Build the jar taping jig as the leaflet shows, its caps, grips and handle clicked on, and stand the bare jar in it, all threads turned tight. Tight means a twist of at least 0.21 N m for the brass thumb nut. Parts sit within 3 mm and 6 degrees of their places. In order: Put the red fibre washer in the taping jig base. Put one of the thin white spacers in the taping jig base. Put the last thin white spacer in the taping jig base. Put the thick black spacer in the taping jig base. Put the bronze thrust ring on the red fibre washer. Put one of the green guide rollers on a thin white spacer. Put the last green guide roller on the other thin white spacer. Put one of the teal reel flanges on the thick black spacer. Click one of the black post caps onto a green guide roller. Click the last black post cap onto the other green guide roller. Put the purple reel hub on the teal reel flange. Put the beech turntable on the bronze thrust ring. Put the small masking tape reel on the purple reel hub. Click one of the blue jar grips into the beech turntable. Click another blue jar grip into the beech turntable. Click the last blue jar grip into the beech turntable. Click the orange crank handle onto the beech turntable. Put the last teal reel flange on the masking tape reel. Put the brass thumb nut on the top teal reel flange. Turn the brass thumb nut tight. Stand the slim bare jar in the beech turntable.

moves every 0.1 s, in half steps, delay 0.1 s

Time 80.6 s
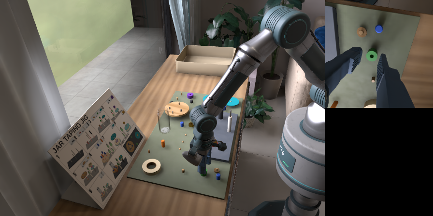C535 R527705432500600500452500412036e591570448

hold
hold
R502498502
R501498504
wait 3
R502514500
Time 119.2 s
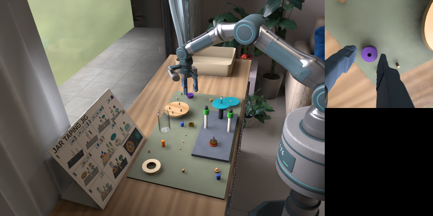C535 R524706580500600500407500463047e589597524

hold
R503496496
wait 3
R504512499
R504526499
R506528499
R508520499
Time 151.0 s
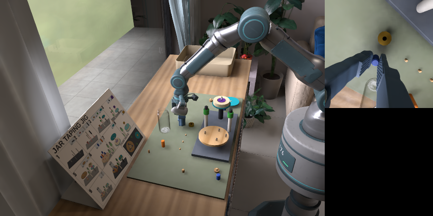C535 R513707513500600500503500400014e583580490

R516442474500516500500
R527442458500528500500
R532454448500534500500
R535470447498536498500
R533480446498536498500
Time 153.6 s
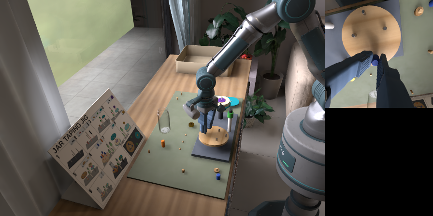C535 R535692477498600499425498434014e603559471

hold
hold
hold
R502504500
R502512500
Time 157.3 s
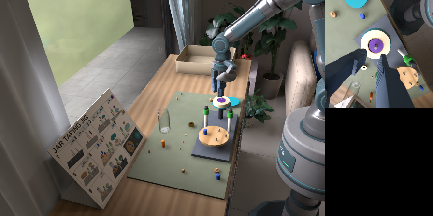C535 R561673522499600498545499410027e627550484

R551498577504434499500
R549504576504436499500
R542526569502442498500
R535548558502452498500
R523564536502470498500
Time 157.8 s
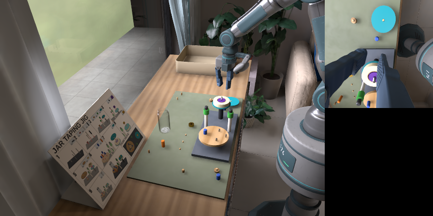C535 R573678541500600499585500447027e627552493

R512572514502488500500
R504576501504496501500
R502576498
R502568498
R502558498
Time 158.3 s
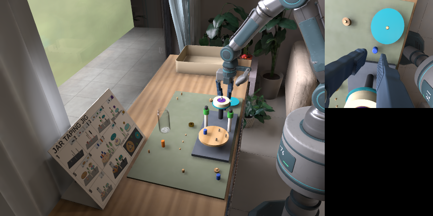C535 R574699543500600500588500453027e618559502

R502538498
R502520498
R502506498500500500500
hold
hold
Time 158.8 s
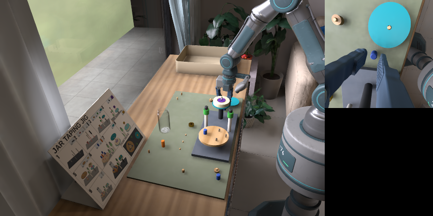C535 R574705543500600500588500453027e615562505

R500514498
R500530498
R498532498
R496522501
R498510500
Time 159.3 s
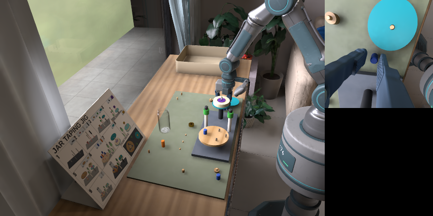C535 R574710543500600500588500453027e612565508

hold
hold
R502498498500500500481
hold
hold
hold
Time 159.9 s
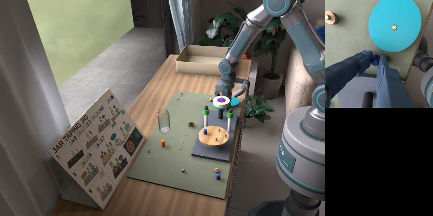C535 R573712543500600500588499453015e610566509

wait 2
R502494498
R502484498
R502470498
R502452498
R502438498
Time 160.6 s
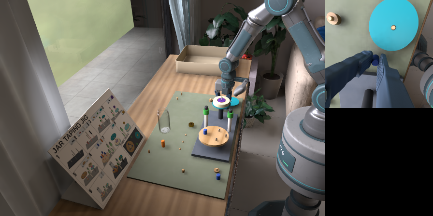C535 R573709543500600500588500453015e612564507

R502418498
R503402496
R501394496
R500394490
R491408468500492500500
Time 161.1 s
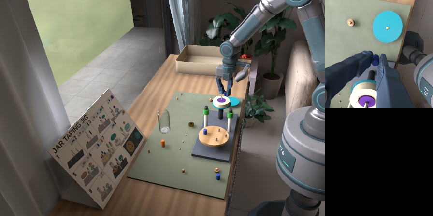C535 R573683543500600500588500453015e626553494

R485428441500484500500
R477458417498478498500
R473484403498476500500
R469500398498474500500
R470502396498474502500
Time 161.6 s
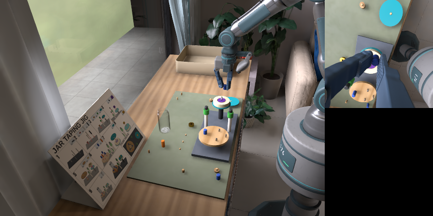C535 R568671527501600501594499466015e631549483

R472504396498474502500
R472502396498474502500
R470502396498474500500
R470502396498474500500
R470504396498472502500
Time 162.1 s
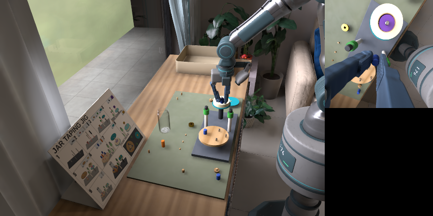C535 R559672497501600501600499492015e629548473

R470504396498474502500
R471510398498474502500
R472522405498476502500
R479542426498480502500
R486560449498486500500
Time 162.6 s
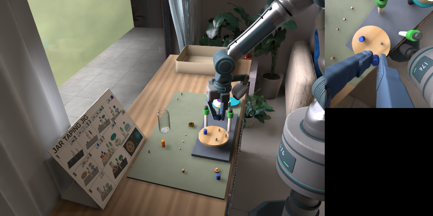C535 R551675473500600501599499514015e625549468

R494562475
R499554492
R502534500
R502518500
hold
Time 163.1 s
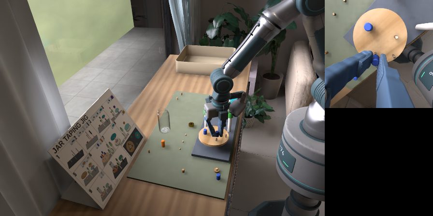C535 R549689466501600500598499520015e613554466

hold
R502498500
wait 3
R502498500
hold
hold
R502500500
R500502500500500498500
R500506500
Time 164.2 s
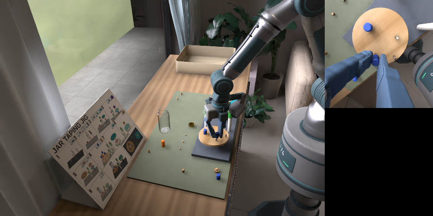C535 R549690466501600500598499520015e613554466

R500510500
R502512498
R504510499
hold
hold
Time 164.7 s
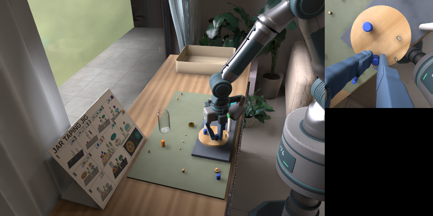C535 R549693466502600500598498520015e610556466

hold
R500506500
R500512500
R502516500
R504514501
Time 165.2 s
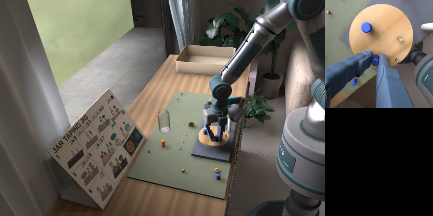C535 R548695465501600500598499520014e608556466

hold
hold
R501500504
R501492504
R502492502
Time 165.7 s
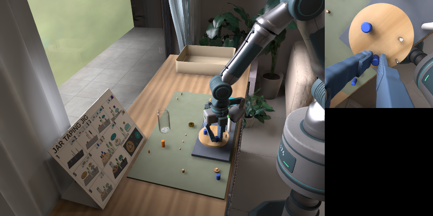C535 R549695466502600500598498520015e609556466

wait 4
R502496500
hold
hold
R502496500
hold
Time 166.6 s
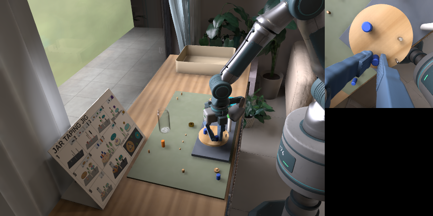C535 R549694466502600500598498520015e609556466

hold
R502498500
R502500498500500500511
hold
R502498500
hold
R502494500
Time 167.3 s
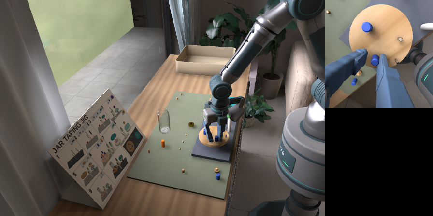C535 R549694466502600500598498520026e609556466

R506480501
R508462499
R506442487500502500500
R501438470500504500500
R497476443500508500500
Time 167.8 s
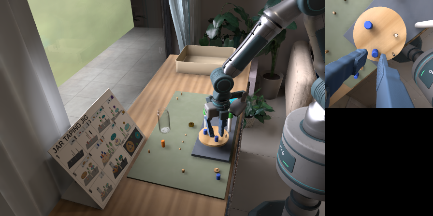C535 R549684463501600500598499518026e617552465

R495524418500510500500
R493550406500512500500
R493552404500512502500
R495550404498512502500
R498550411498512502500
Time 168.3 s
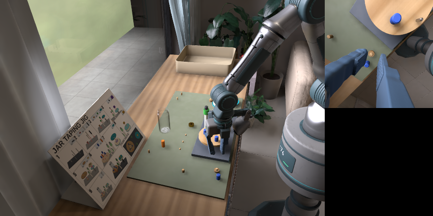C535 R547694439501600501600499508026e608558453

R498548433498510502500
R499540457498506502500
R501528482
R501516496
hold
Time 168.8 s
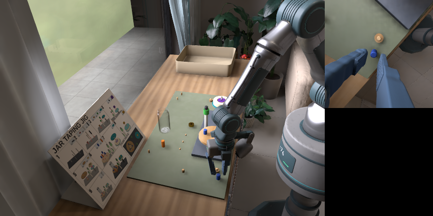C535 R546704428501600501600499503026e601563446

hold
hold
R502498502
hold
R501500504
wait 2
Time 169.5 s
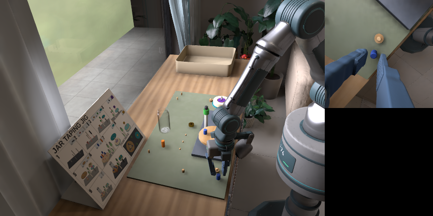C535 R546705428500600500600500503026e600564447

hold
R502514502
R500530502
R498532502
R494524499
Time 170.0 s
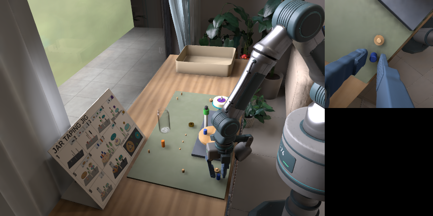C535 R546709429501600500600499503026e598565446

hold
R500502502
hold
R502498502500500500482
hold
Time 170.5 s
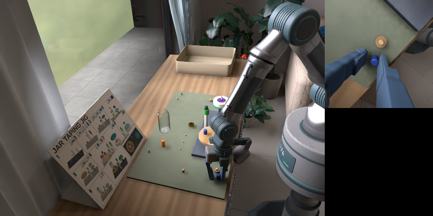C535 R545712429501600500600499503026e595568445

hold
hold
hold
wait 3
R502490500
R502476500
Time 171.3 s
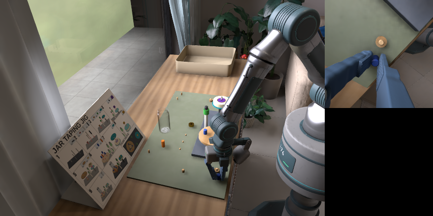C535 R545711428501600500600499503015e596567445

R504462503
R504450503
R504434515
R507418535500496500500
R512420563500494500500
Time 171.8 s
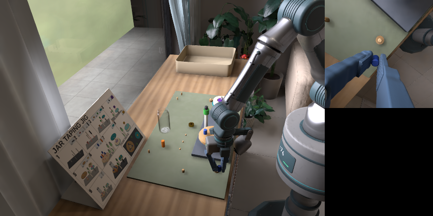C535 R545696432500600500600500504015e606559450

R519442588500492500500
R520462602500490498500
R519470608502490498500
R519474608502490500500
R521474609502490500500
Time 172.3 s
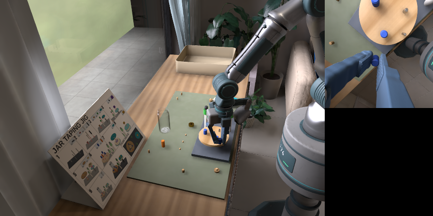C535 R550685458500600499599500512015e617552463

R520478606504490501500
R520490602504490499500
R516510581502492498500
R509534548
R505542519
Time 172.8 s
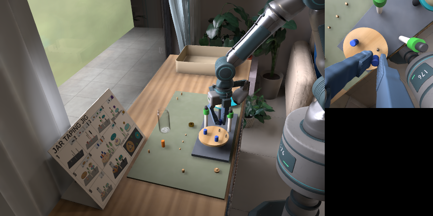C535 R554685481500600499598500520015e619552471

R503528505
R504512501
hold
hold
hold
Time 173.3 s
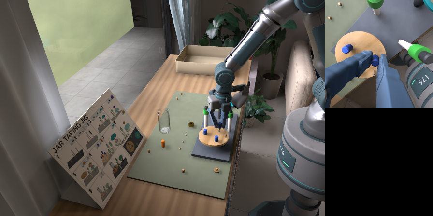C535 R555690481500600500598500520015e616553472

hold
hold
R501498496
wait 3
R504500499500500498500
R502502498503500496500
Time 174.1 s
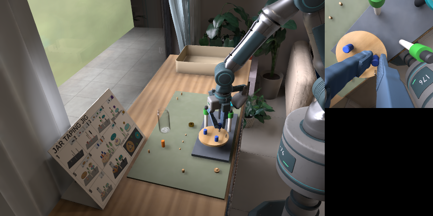C535 R554690481500600500598500520015e616553472

R502506498
R502510500500500498500
R502510500
R502508500
R502504498
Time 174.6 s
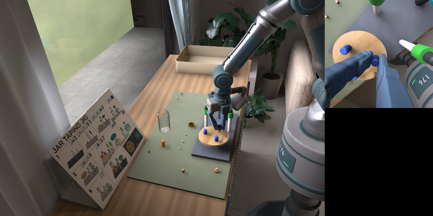C535 R554692481503600501598497520015e613554472

hold
hold
hold
R502506500
R502512500
R502516500
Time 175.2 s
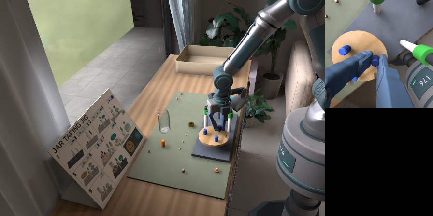C535 R554694481503600501598497520015e612555472

R502514498
hold
hold
R500500498
R500492498
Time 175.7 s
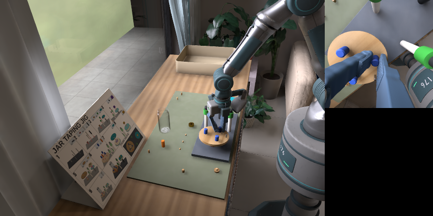C535 R555695481502600501598498519014e611555472

R502492498
hold
R502494498
hold
hold
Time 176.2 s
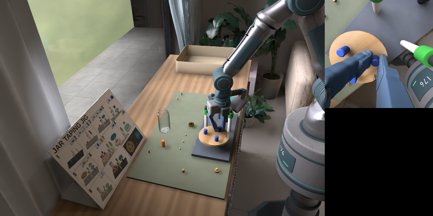C535 R554694481503600501598497520015e612555472

hold
R502498500
R502500500500500502511
hold
hold
R502496498500500500500
